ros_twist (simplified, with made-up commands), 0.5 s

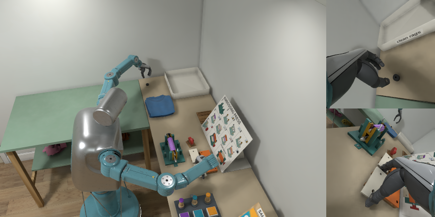R 622 -199 27, -1 0 -100, 1 100 0, 96, tips 15 -12 123, 24 106 124, 7 105 126. L 460 784 98, 0 0 -100, -87 -49 0, 39, tips 15 -20 125, 24 -74 126, 6 -74 126. Base. Camera 218 -1194 1423, 14 75 -65, 98 -21 -3

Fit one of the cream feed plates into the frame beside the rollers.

right_twist: {linear: {x: 0.000, y: 0.000, z: -0.005}, angular: {x: 0.00, y: 0.00, z: 0.00}}
right_gripper: {position: 0.096}
right_thumb: {thumb_x: 0.000, thumb_y: 0.000, thumb_z: 0.000}
right_index: {index_x: 0.000, index_y: 0.000, index_z: 0.000}
right_middle: {middle_x: -0.001, middle_y: 0.004, middle_z: -0.002}
left_twist: {linear: {x: 0.000, y: 0.000, z: 0.000}, angular: {x: 0.00, y: 0.00, z: 0.00}}
left_gripper: {position: 0.040}
left_thumb: {thumb_x: 0.000, thumb_y: 0.000, thumb_z: 0.000}
left_index: {index_x: 0.000, index_y: 0.000, index_z: 0.000}
left_middle: {middle_x: 0.000, middle_y: 0.000, middle_z: 0.000}
cmd_vel: {linear: {x: 0.000, y: 0.000}, angular: {z: 0.000}}
